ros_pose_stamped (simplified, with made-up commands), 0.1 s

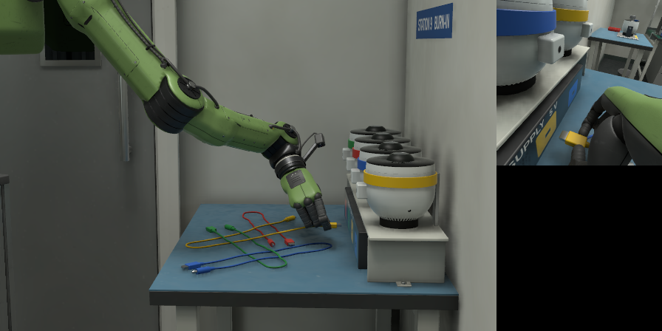R 311 -621 31, 19 -41 -89, -89 -45 2, 4, tips 18 33 106, 18 60 108, 6 44 63, -10 42 56. Base. Camera -1112 -1222 406, 87 48 -16, 48 -88 -1
pose: {position: {x: 0.3110, y: -0.6210, z: 0.0309}, orientation: {x: 0.831, y: -0.507, z: 0.192, w: 0.127}}
gripper: {position: 0.0040}
thumb: {thumb_x: 0.0177, thumb_y: 0.0331, thumb_z: 0.1061}
index: {index_x: 0.0181, index_y: 0.0597, index_z: 0.1078}
middle: {middle_x: 0.0065, middle_y: 0.0445, middle_z: 0.0628}
ring: {ring_x: -0.0100, ring_y: 0.0423, ring_z: 0.0562}
base: {forward: 0.0000, left: 0.0000, turn_left: 0.000}

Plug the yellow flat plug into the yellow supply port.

pose: {position: {x: 0.3117, y: -0.6271, z: 0.0193}, orientation: {x: 0.823, y: -0.523, z: 0.185, w: 0.122}}
gripper: {position: 0.0000}
thumb: {thumb_x: 0.0180, thumb_y: 0.0368, thumb_z: 0.1042}
index: {index_x: 0.0187, index_y: 0.0542, index_z: 0.1052}
middle: {middle_x: 0.0065, middle_y: 0.0445, middle_z: 0.0632}
ring: {ring_x: -0.0100, ring_y: 0.0415, ring_z: 0.0567}
